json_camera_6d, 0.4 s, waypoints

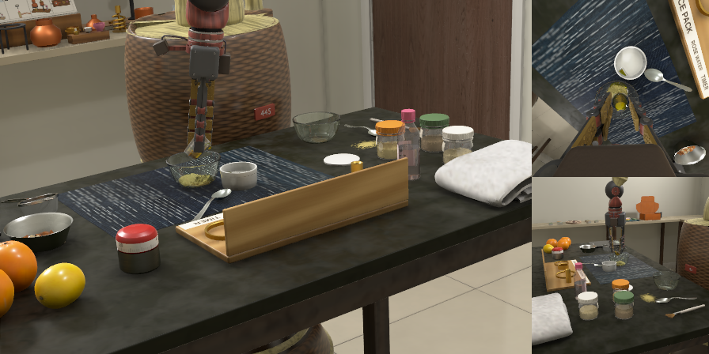R -124 -73 1660, -8 95 30, 6 31 -95, 33. Camera 540, -6 -95 -32
{"arm": {"position": [-0.124, -0.073, 1.660], "rotation": [0.995, 0.062, 0.078, 0.056, 0.309, -0.950], "gripper": 0.033}}

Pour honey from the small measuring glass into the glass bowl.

{"arm": {"position": [-0.126, -0.073, 1.659], "rotation": [0.998, -0.034, 0.047, 0.055, 0.309, -0.950], "gripper": 0.028}}
